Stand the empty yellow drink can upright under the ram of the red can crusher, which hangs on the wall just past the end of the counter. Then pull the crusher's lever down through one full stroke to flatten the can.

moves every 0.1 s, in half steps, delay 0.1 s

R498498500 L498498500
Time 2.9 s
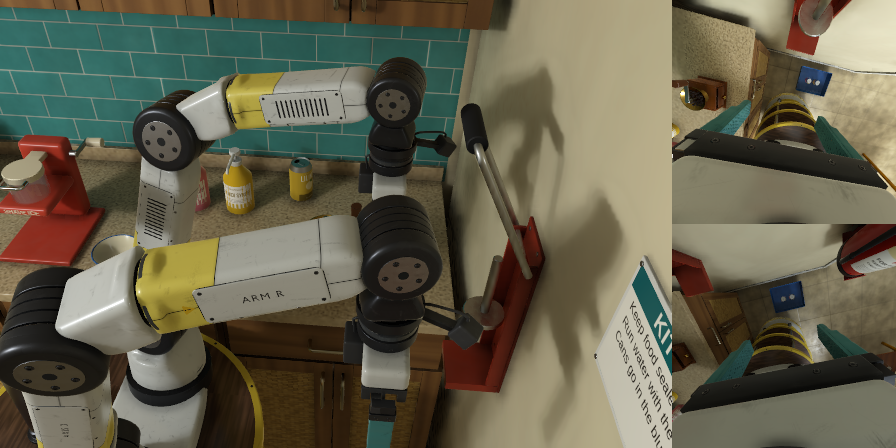C540 R514658346500600500492500400110e430616342 L520658424500600500492500400110e438616441

R499494506497496497500 L492504515500496498500
R500486516493490494497 L485510538503490495500
R504474528490484490500 L476516566506482493500
R508466535485480486500 L471524588509476490500
R509462541481476483500 L469530598511474488500
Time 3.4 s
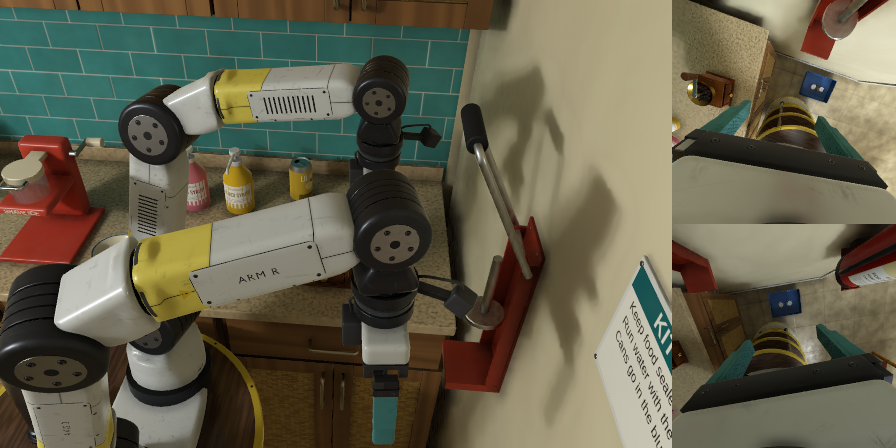C540 R516652352507599492503492400107e429615344 L517662437505600504505504400110e428614446

R509460543481474483495 L466530601511474488500
R511458542483476484500 L467530599510472490500
R511460542483476484500 L467532599510472490500
R511460542481474483500 L467534599511472488500
R509458541481474483496 L467534599511472488500
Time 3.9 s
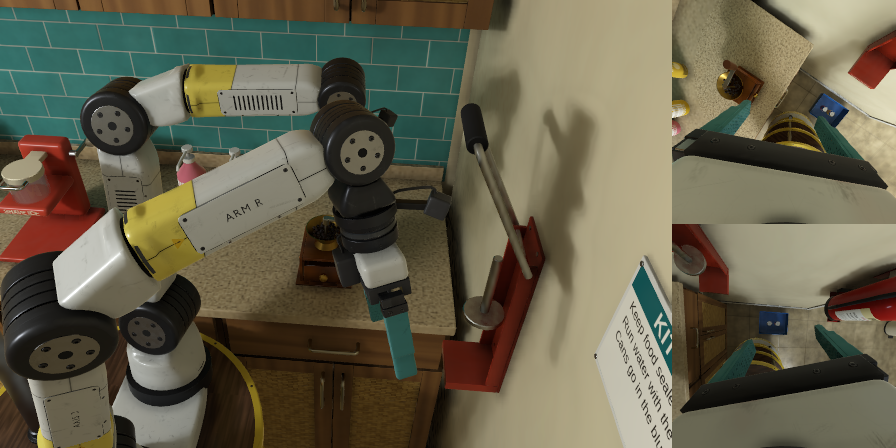C540 R519643362524595480522475406102e428615346 L509670463512598515529511405110e415615450

R511460542481476483500 L467536597511472488500
R510460543483476484500 L467538597511474488500
R510458543483474484500 L467538597511474488500
R510458543481474483496 L466538595511472488500
R511458542481474483500 L466540595511472488500
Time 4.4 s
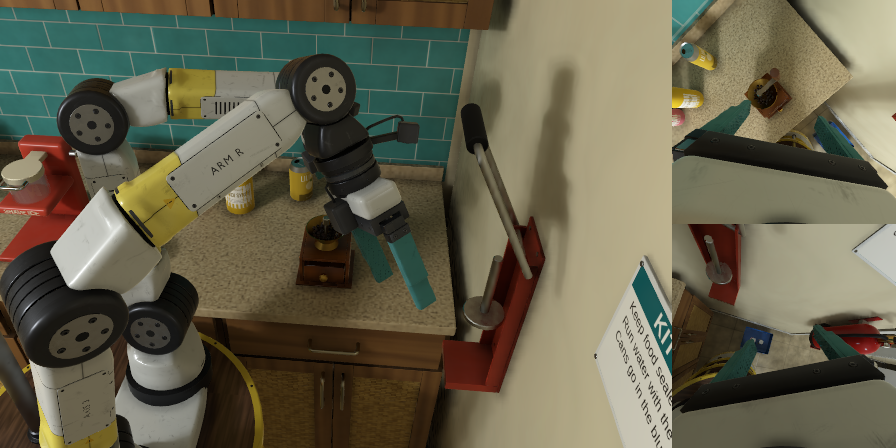C540 R523631375544586472539454420094e429615350 L501681490517594528554515417110e404616451

R511456542481474483500 L468542595511472488500
R509458543483476484500 L468542593511472488500
R508458545483476484495 L466544593511472488500
R510456545481474483500 L466544593511472488500
R510456545481474483500 L466546593511472488500
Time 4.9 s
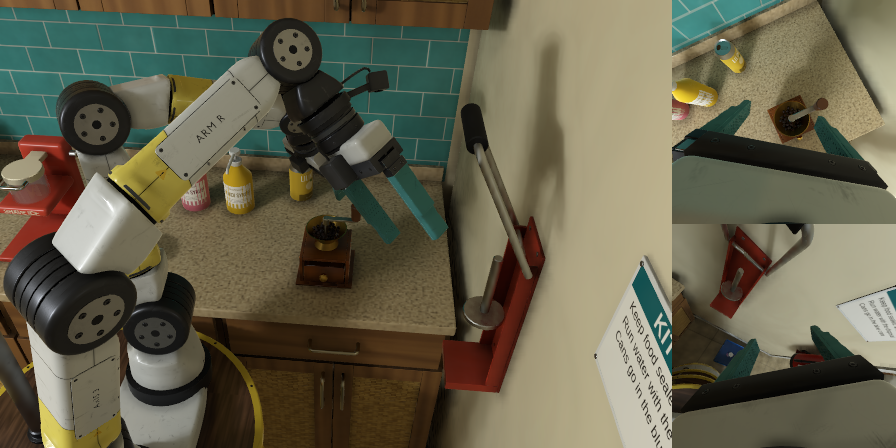C540 R526619388563572471548435441089e429615354 L492694517518589541576514437110e403616450

R510458543483474484500 L469548591511472488500
R509458543483474484496 L469548591511472488500
R508456545481476483500 L467550591513474489500
R508456547482476481500 L467550591513474489500
R508456547484474482500 L469552589511472488500
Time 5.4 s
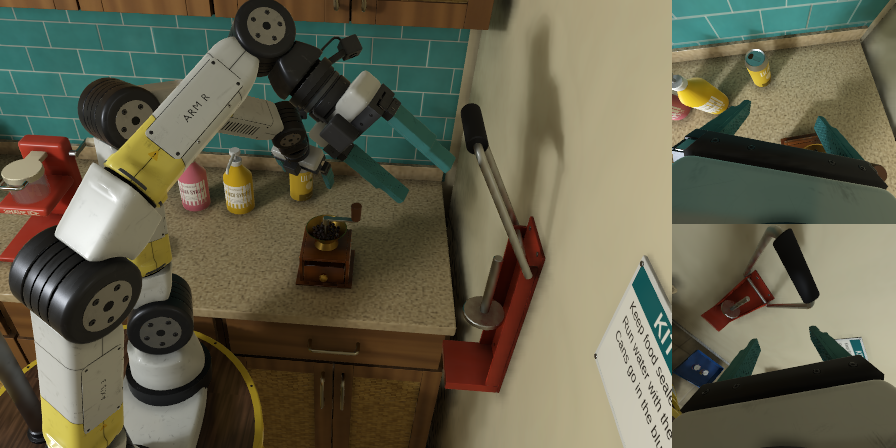C540 R530608401579557477548419466085e429615358 L484708543515583554591510460110e414615451

R508456545483474484496 L468552587511472488500
R508456545483474484500 L468552587511472488500
R506458545483476484500 L470552585511474488500
R504464536485480486500 L473546572510478490500
R502472527488484489500 L480534553508482494500
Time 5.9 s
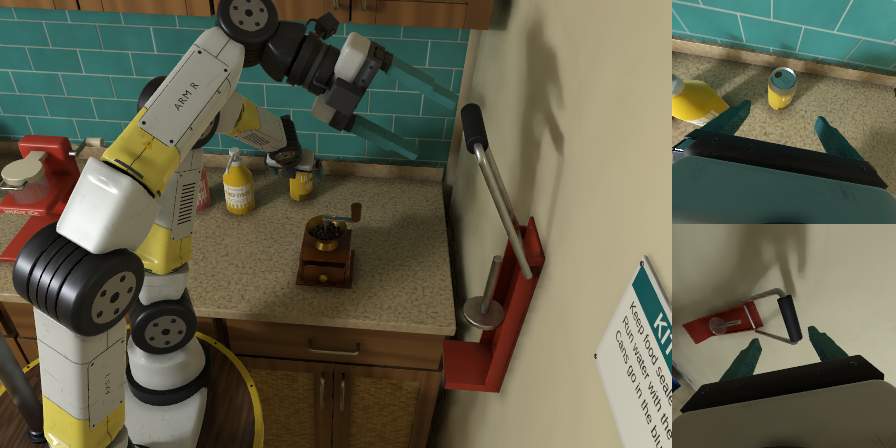C540 R533596414590541489541409491081e429615360 L476723568508576564599502486110e434619460

R499482514494490492500 L489516530505490497500
L497502512
R497498497 L498498501
hold
hold
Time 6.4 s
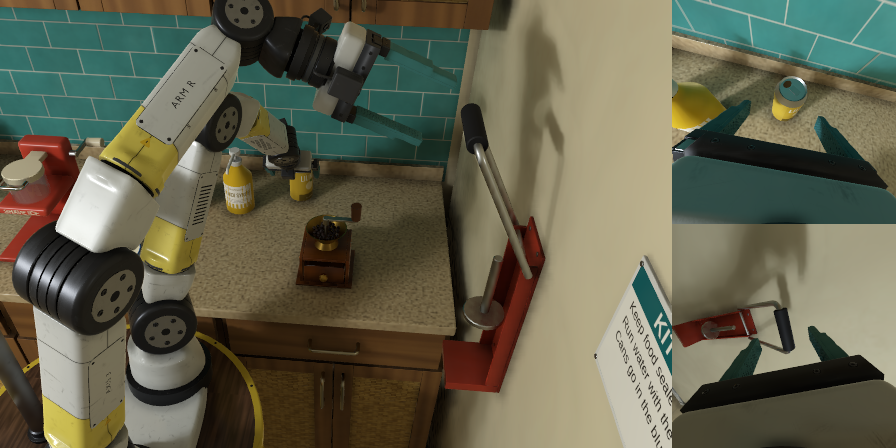C540 R534593417593537493537407497081e429615360 L474727574505575566600500492110e443622464

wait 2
R495498495 L497496497
hold
R495498495
L499498498
hold
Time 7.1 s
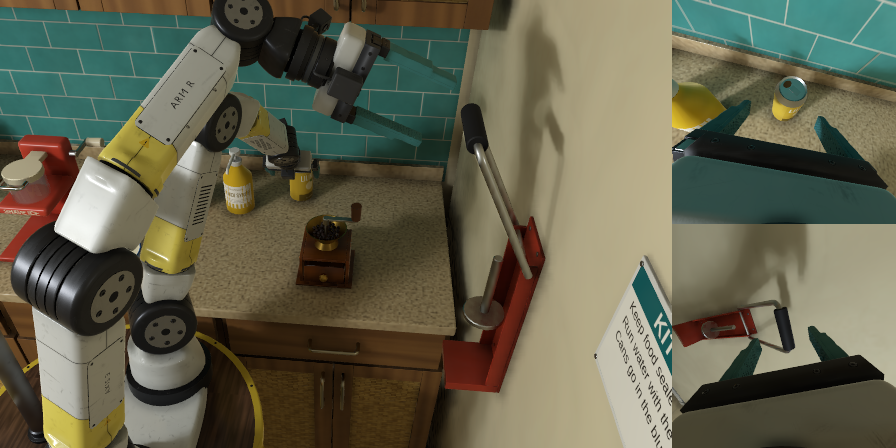C540 R533593417593537493537407497081e429615360 L474727573505575566600500492110e443622464

L500502502
L506518518
L512534536500500498494
L509544551
L503548556502500500478
L501540548
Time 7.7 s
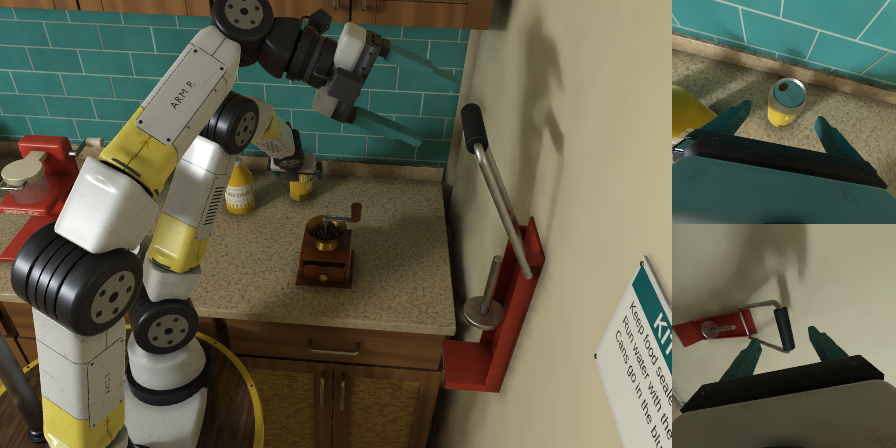C540 R534593417593537493537407497081e429615360 L476734581505575566600500492110e451627471

L501526533500500498500
L498512516
hold
hold
L499498498500500500473
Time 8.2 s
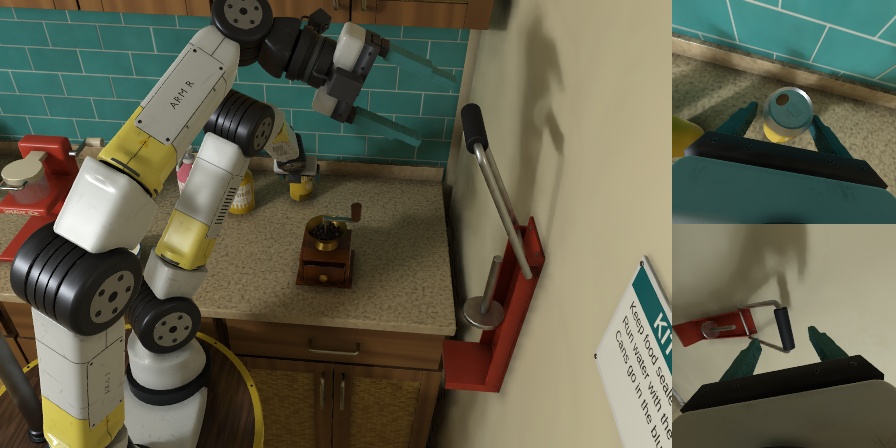C540 R533593417593537493537407497081e429615360 L477741589505574567600499492088e456634478

hold
hold
hold
L499492498
L499474498502500500497
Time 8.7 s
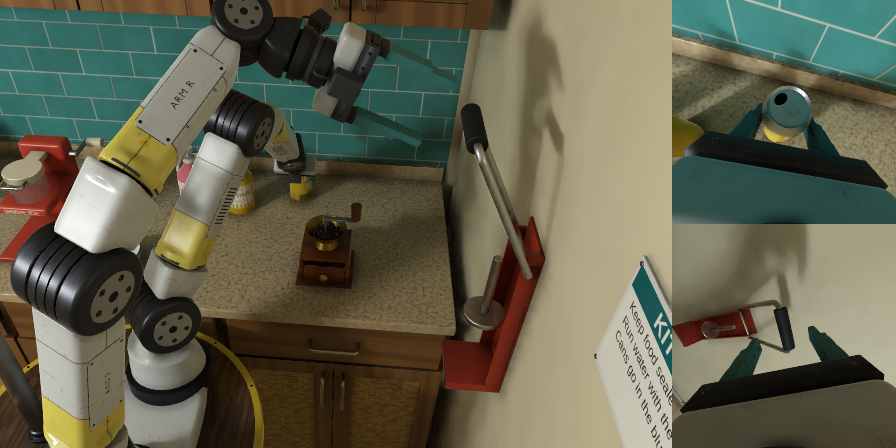C540 R533593417592537493537407497081e429615360 L477741589505574567600500492064e456634479

L497458493
L496448474
L493448457
L495458458
L497474470
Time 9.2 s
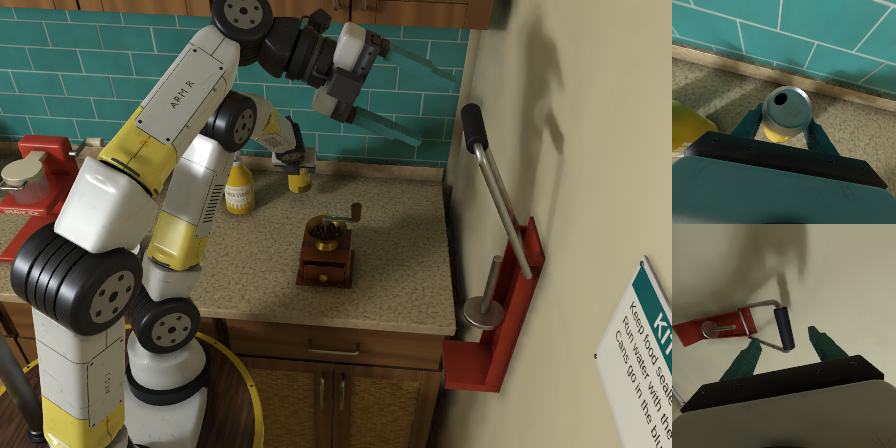C540 R533593417592537492537407497081e429615360 L476729583506574567600500492064e449627472

L497486485
hold
L499498498
hold
L499494494
L507476479500504500500
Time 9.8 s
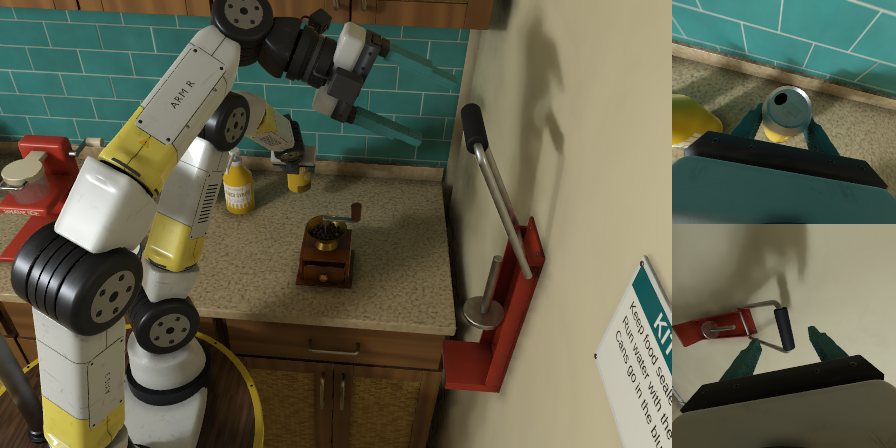C540 R533593417592537493537407497081e429615360 L476727580505574567600500492064e446625469

L515456462500510500500
L523438446500514500500
L530428433498518500500
L531424427498520500500
L532426425500520500500
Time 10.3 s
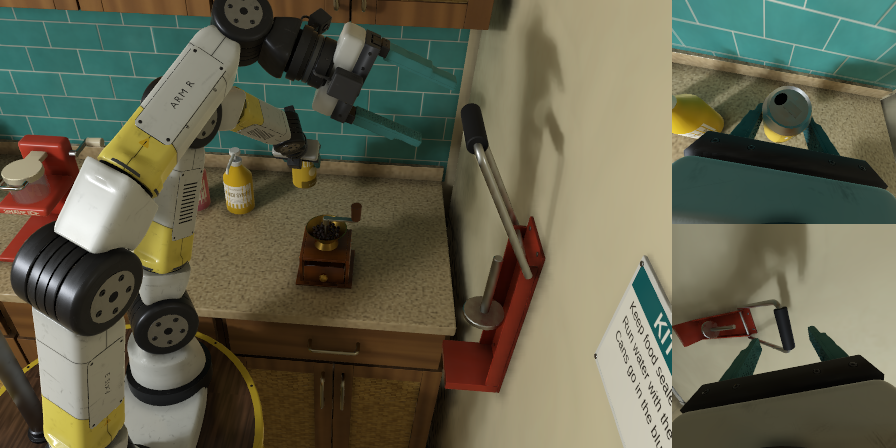C540 R533593417592537492537407497081e429615360 L482714569512574566598500482064e433618460

L536428422500520500500
L537430418500520500500
L538434416500520500500
L538440414498522500500
L541446411498524500500
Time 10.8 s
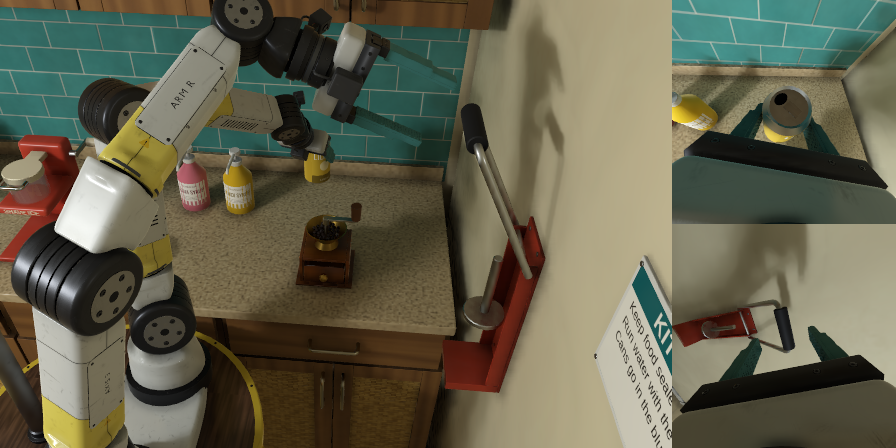C540 R533593417592537492537407497081e429615360 L491695547525574563593500464064e413615450

L542450407500524500500
L543456403500524500500
L543464401498524500500
L546470400498524500500
L546478398500524500500
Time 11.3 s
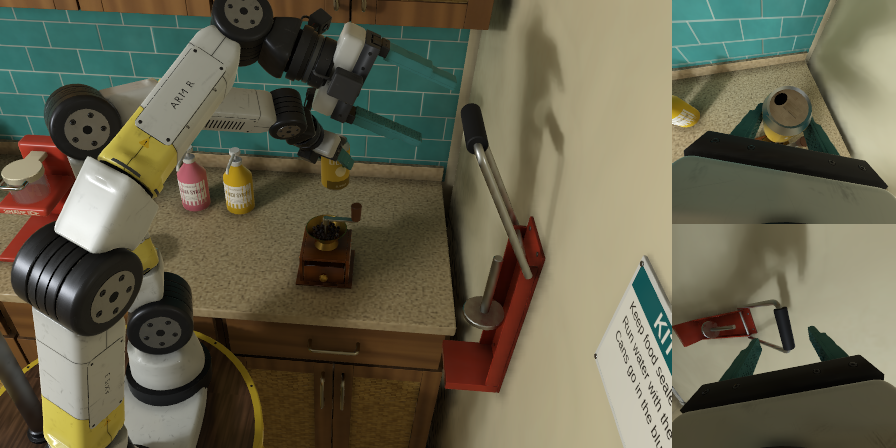C540 R533593417592537492537407497081e429615360 L503682522538574555582500443064e399615446

L547486396500526500500
L545494395498526500500
L545502395498526500500
L547510396500524500500
L544518397500524500500
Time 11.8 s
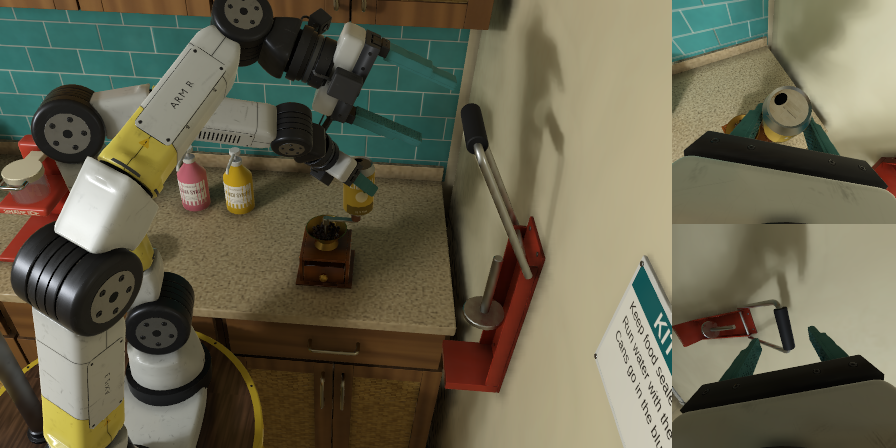C540 R533593417592537492537407497081e429615360 L516680493550574545567500425064e396616446

L542524399498524500500
L541530401498524500500
L541538401500522500500
L541542405500522500500
L540546407498522500500
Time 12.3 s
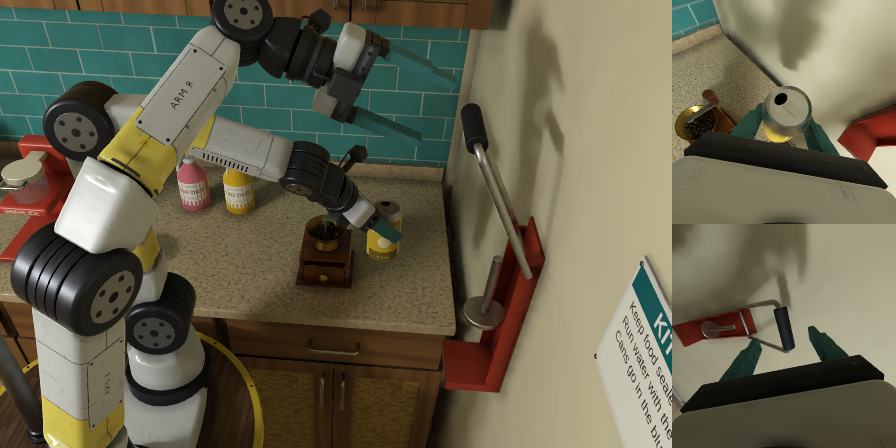C540 R533593417593537492537407497081e429615360 L529687465558574533549500413064e403615446

L537550410498522500500
L533548417500520500500
L525540436500514500500
L516528457499510498500
L505512477
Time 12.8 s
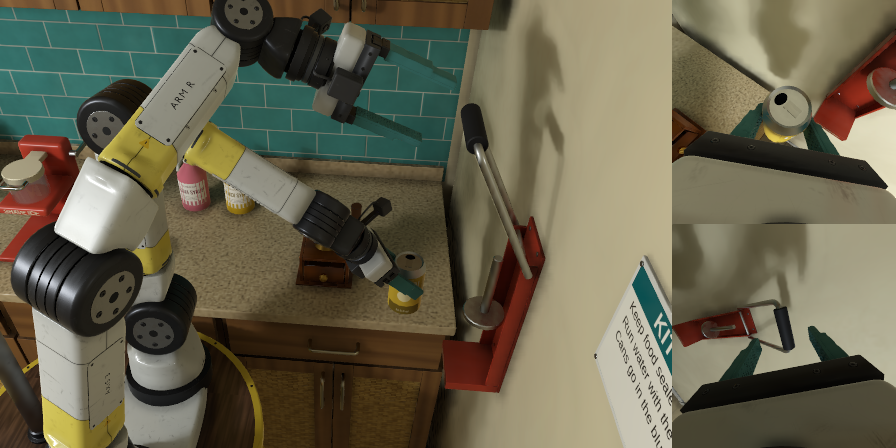C540 R533593417592537493537407497081e429615360 L539701443563575522532500405064e417614446

L497502493500502500500
hold
L498498500
L501498494500502500500
L511500478500510500500
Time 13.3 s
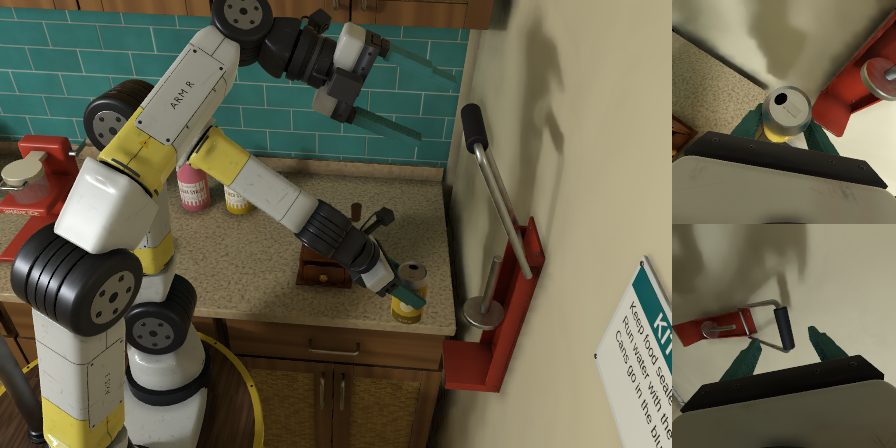C540 R533593417593537493537407497081e429615360 L539702440564574520530500405064e419614446

L520502457500518500500
L531504437500528500500
L540504423500534498500
L543504420500536498500
L546504424500534500500
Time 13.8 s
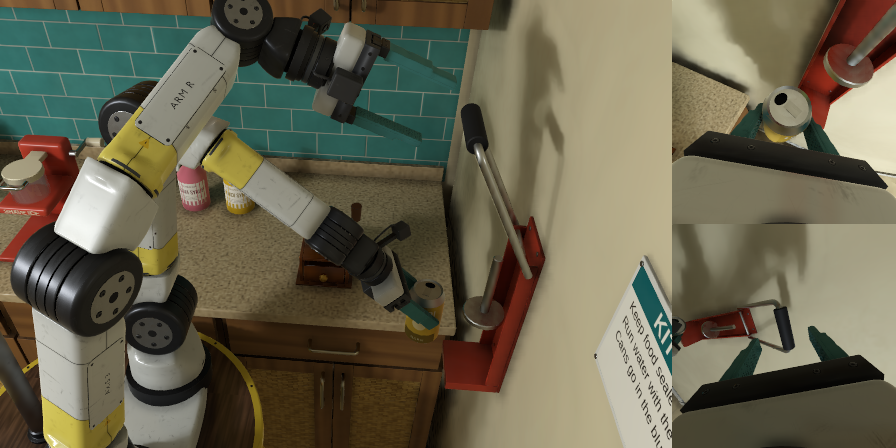C540 R533593417593537493537407497081e429615360 L547704427567574507510500401064e426614445

L558502444500524500500
L570500465498514500500
L564500482
L547500492
L526506496500500498500
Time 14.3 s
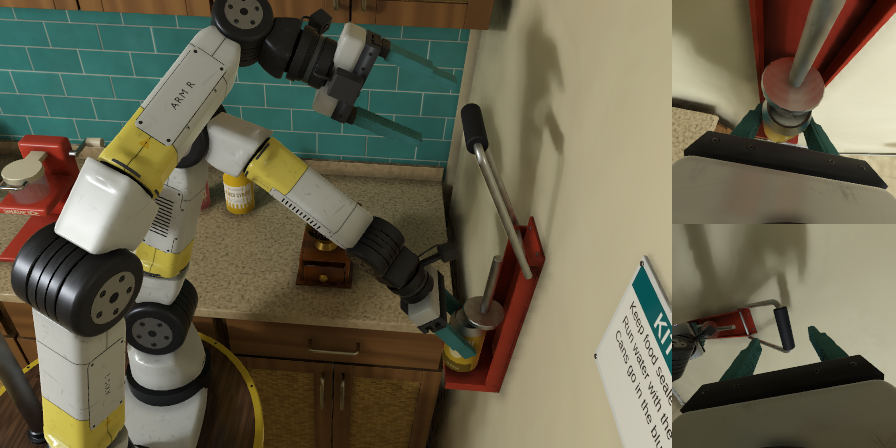C540 R534593417593537493537407497081e429615360 L564705413566575494491500400064e443617445

L511510498
L502506500
hold
hold
L498500500500500500518
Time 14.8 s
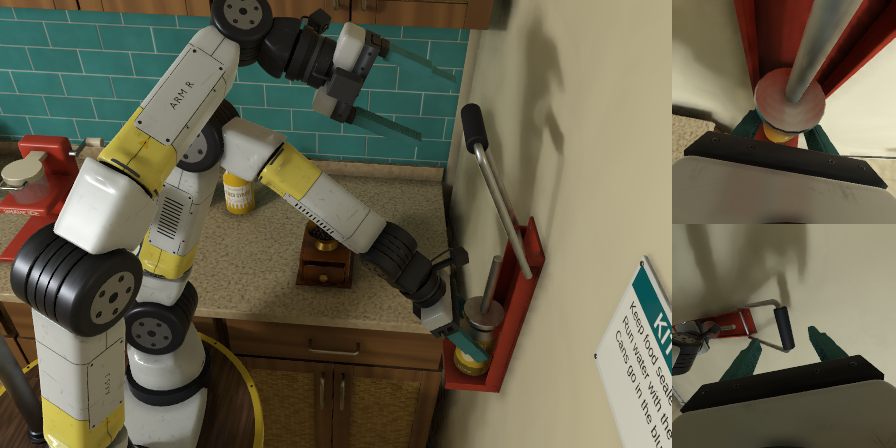C540 R533593417593537493537407497081e429615360 L568706413567574494490500400064e447618444

hold
hold
hold
hold
L496498499
L492498500
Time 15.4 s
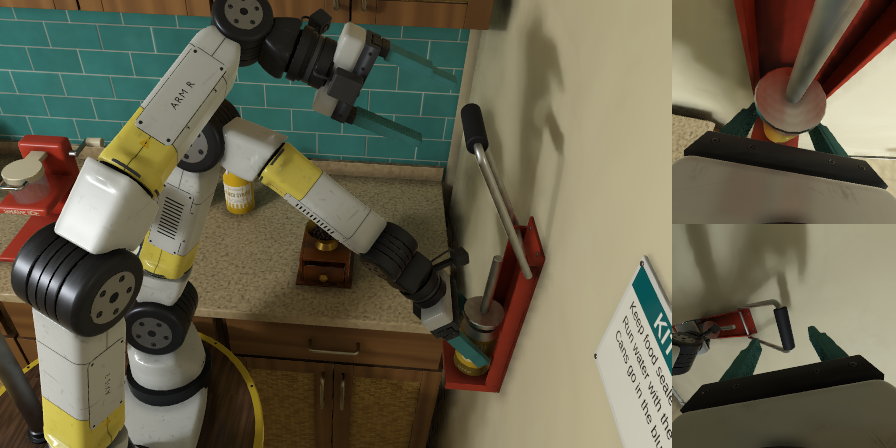C540 R533593417592537493537407497081e429615360 L568706413567574494491500400082e447618444

L473496502
L450492503
L425490505
L411488512500498500528
L411490531
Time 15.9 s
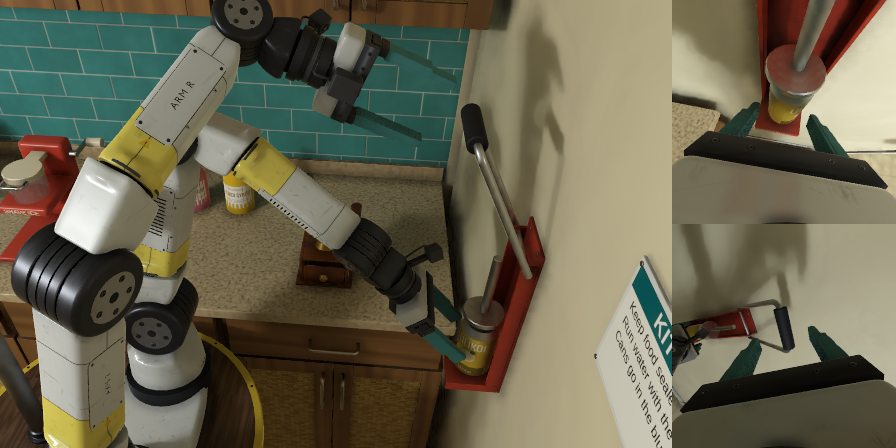C540 R533593417592537493537407497081e429615360 L555705414567574494491500400082e437616445

L420492551500496502500
L440496574501490502500
L461498589502488500500
L474500597500488500500
L479500598500488502500
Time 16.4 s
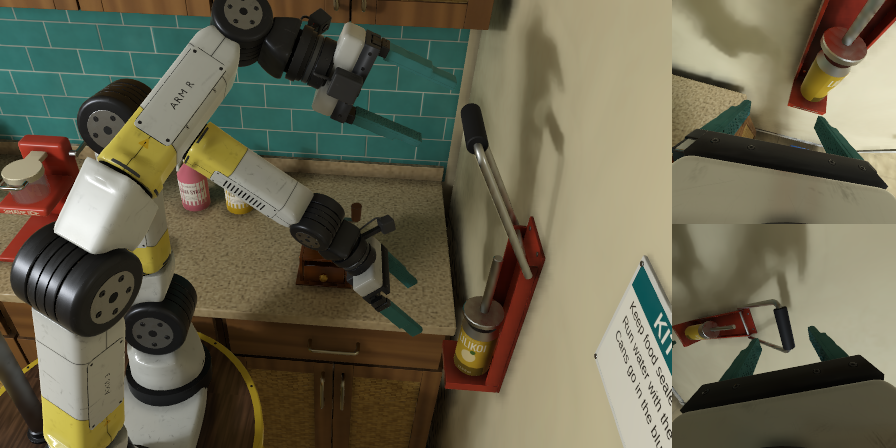C540 R533593417592537493537407497081e429615360 L539704433567574499498500400110e416614446

L481500598500488502500
R503500497500500500492 L481500600500486500500
R522508495 L481500600502486500500
R545518492500500500481 L481500600502488500500
R566524491 L482498596500488500500
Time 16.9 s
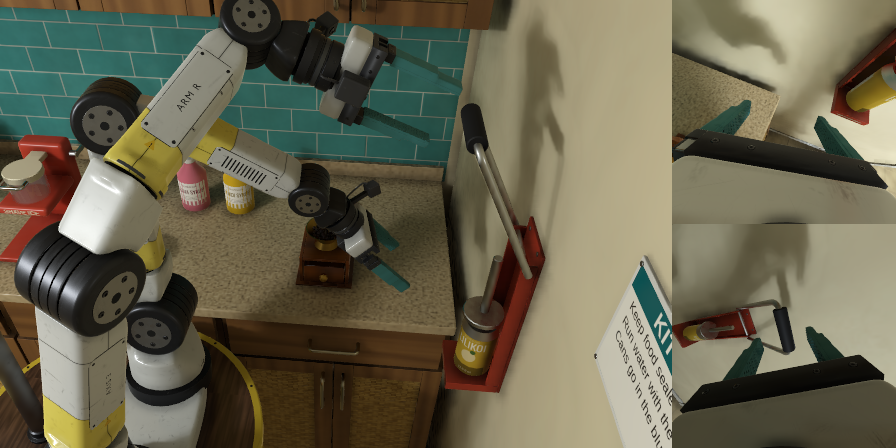C540 R537595416592537493537407497064e430615360 L534704461566574507510500401110e410615450

R570526490502500500494 L482498588500488500500
R560522491 L486500571502490500500
R543516491 L489498547
R520508494 L493498523
L497498505500498498500
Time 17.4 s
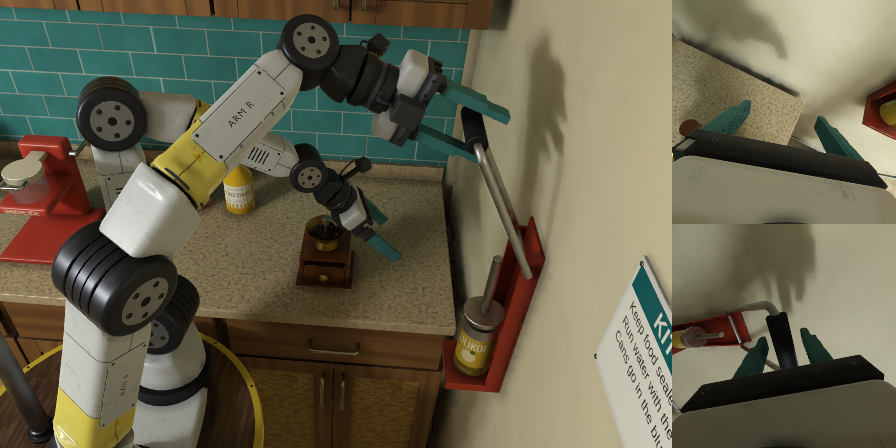C540 R554601414592538493538408497056e438617363 L531704481566574511517500402110e409615453

hold
hold
R497498497500500500466
hold
hold
hold
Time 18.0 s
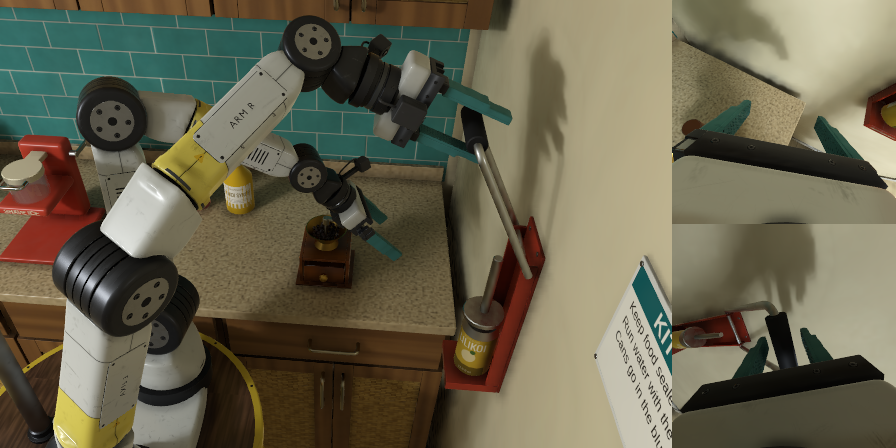C540 R554601414592538493538407497046e438617362 L531705481566574512518500402110e409615453

hold
hold
R494500499
R480510499500500498500
R459522501
R440538501500500500500
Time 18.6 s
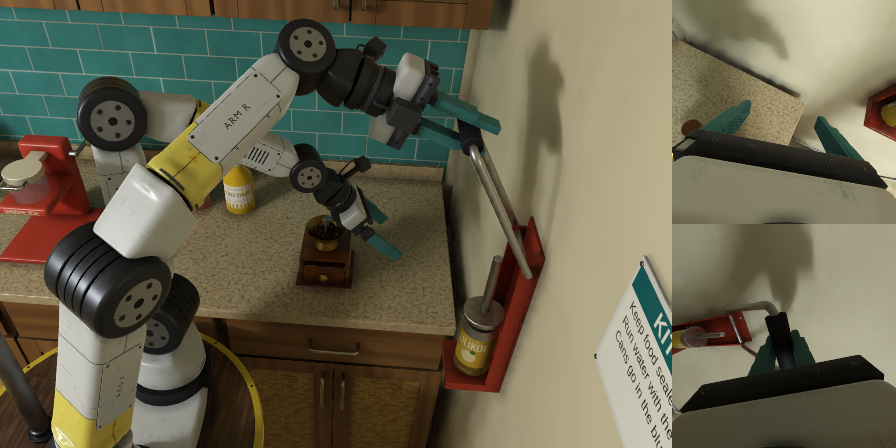C540 R551602414593537493537407497027e436616361 L531705481566574512518500402110e409615453

R432552503
R427568504500500502500
R428582502
R434590501
R444594501
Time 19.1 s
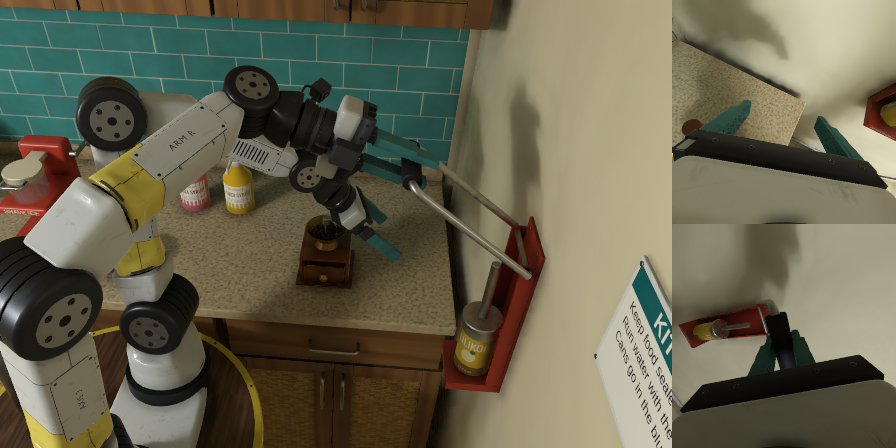C540 R533619416593535493535406497027e421613351 L531704481566574512518500402110e409615453

R454596502500500502500
R463600502
R471604500500500502504
R482604500
R492604498
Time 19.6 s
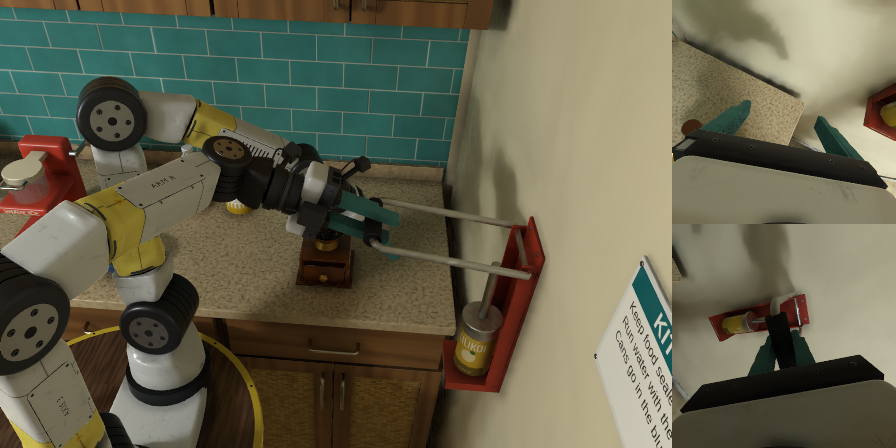C540 R523647417594535493535406497027e414613346 L531704481566574512518500402110e410615453

R502606499500500502500
R515606497
R523604497
R532598495
R540592495500500500500
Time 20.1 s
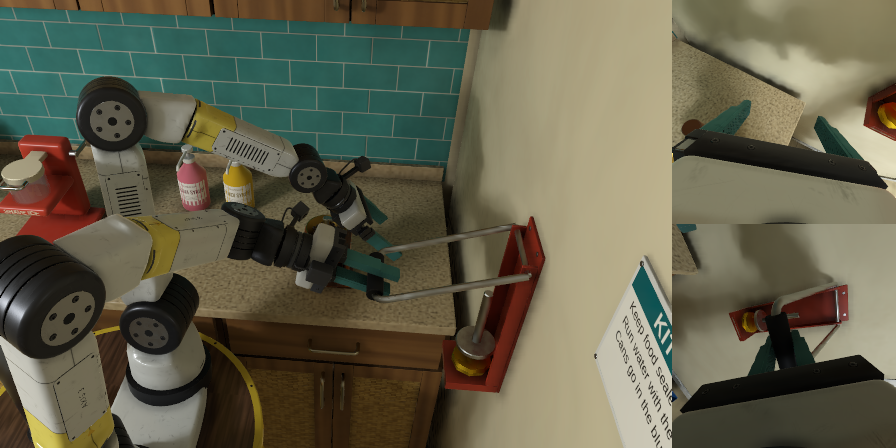C540 R527675416594534493534406497027e421613352 L531704481566574512518500402110e410615453

R546582494
R548570495
R542554495
R531540497
R521526497500500500500
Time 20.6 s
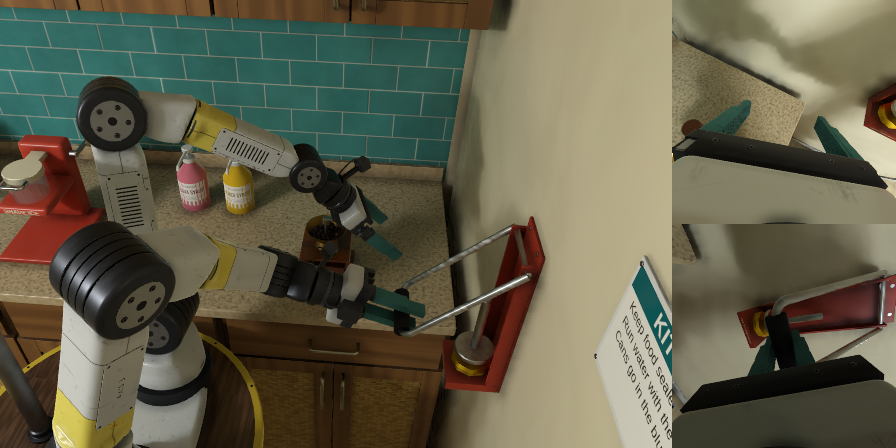C540 R540695415594534493534406497027e437617361 L531705481566574512518500402110e409615453

R511514498
R504508499
hold
hold
R500506498500500502535
hold
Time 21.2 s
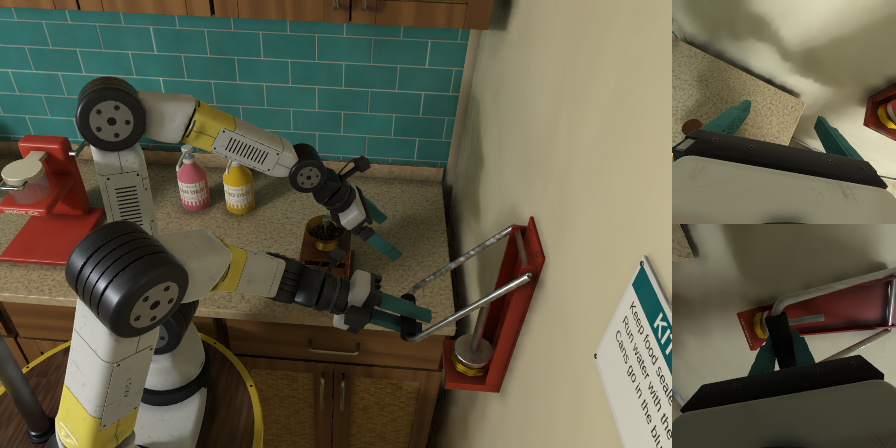C540 R542697415594533493533406497027e441618363 L531704481566574512518500402110e410615453

hold
R502504499
hold
hold
R492494498500500500513
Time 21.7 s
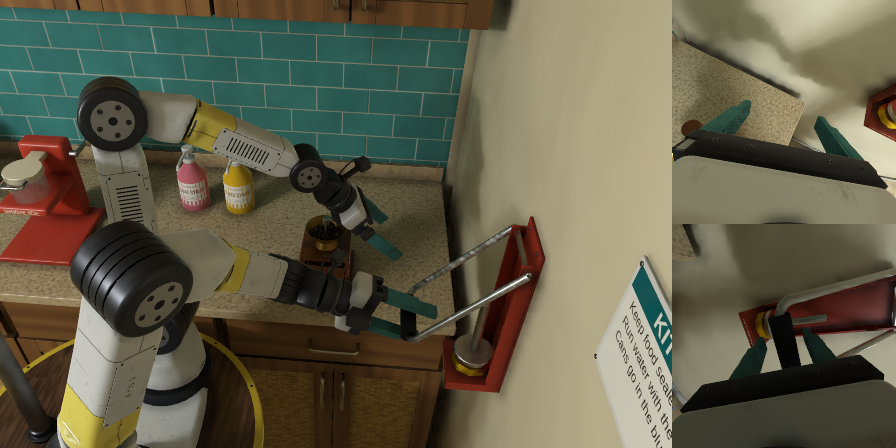C540 R542698415594534493534406498062e442618363 L531705481566574512518500402110e409615453

R475488500
R454482502500500500523
R436476502
R428472502500500500514
R440476503
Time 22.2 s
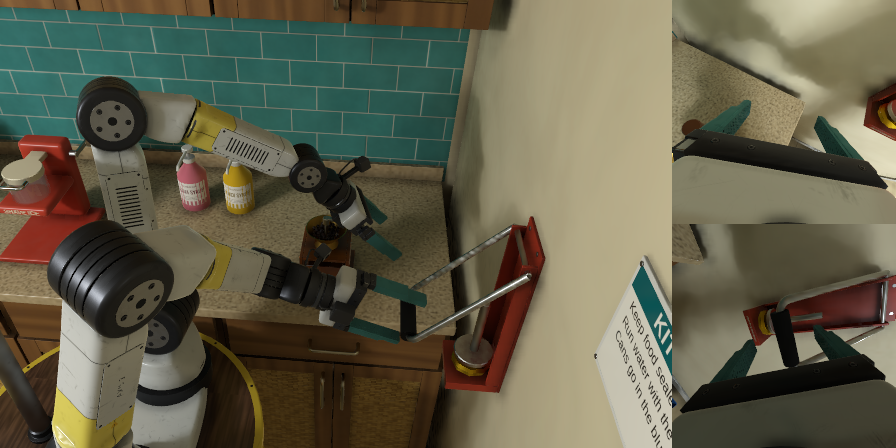C540 R533695416594534493534406498098e435616361 L531705481566574512518500402110e409615453

R458484503
R478492499500502500500
hold
hold
hold
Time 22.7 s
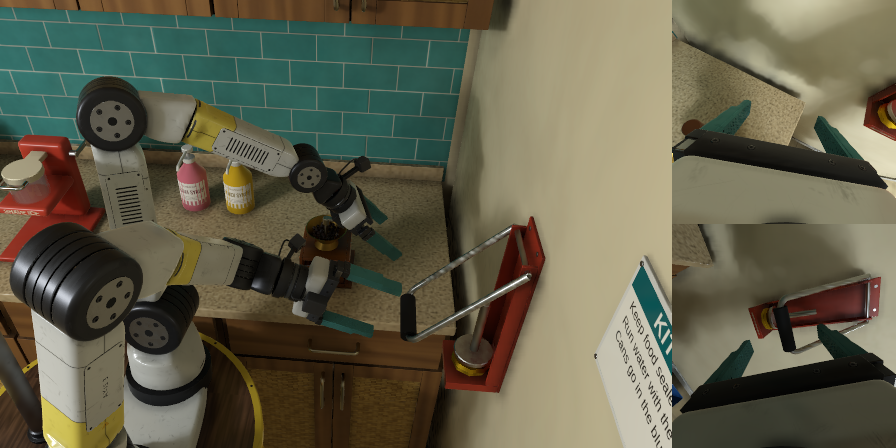C540 R524691417594534492534406497110e429615359 L531705481566574512518500402110e409615453

hold
hold
hold
hold
hold
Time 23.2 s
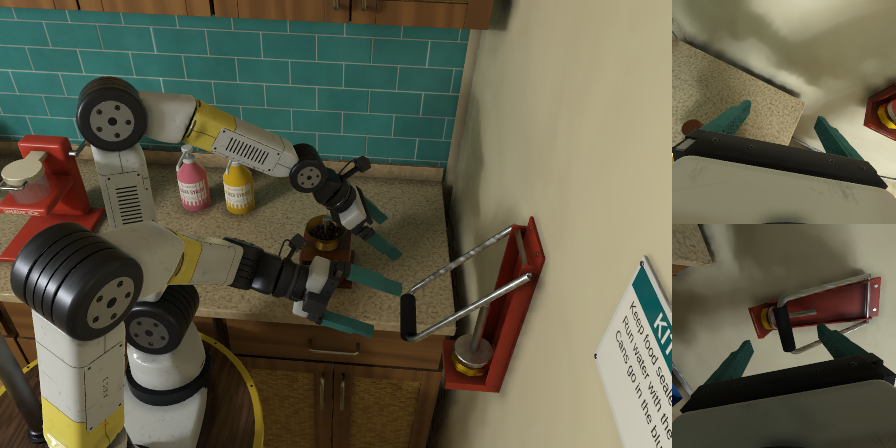C540 R524691417594534492534406497110e429615359 L531705481566574512518500402110e409615453

hold
hold
hold
hold
hold
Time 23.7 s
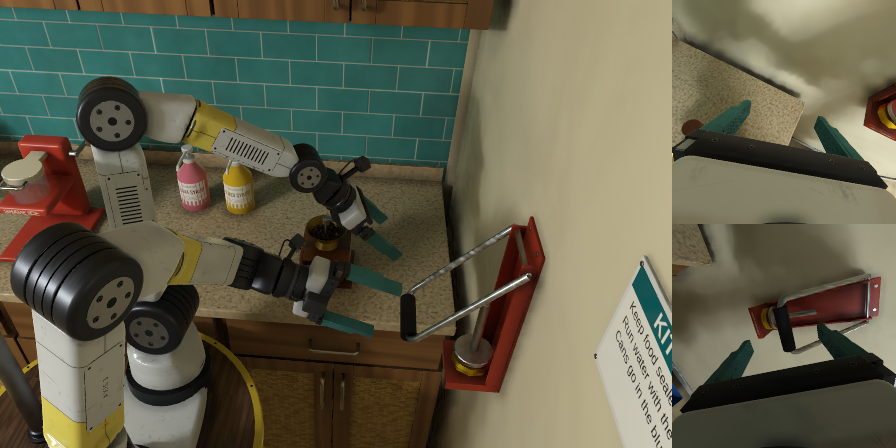C540 R524691417594534492534406497110e429615359 L531705481566574512518500402110e409615453

done
